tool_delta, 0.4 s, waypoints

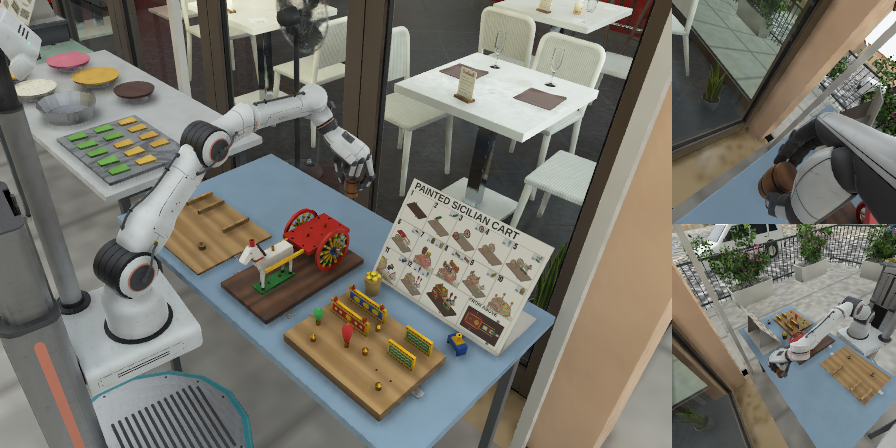R 83 950 1547, 0 100 0, 92 0 -39, 39, tips 22 35 176, 34 96 178, 9 96 178, -14 60 80, -31 59 72. Base. Camera 1048, 2 59 81, 100 -3 0

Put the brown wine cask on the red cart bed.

R459504433500500497485t502524494i498488497m500487496r499502499l501500500
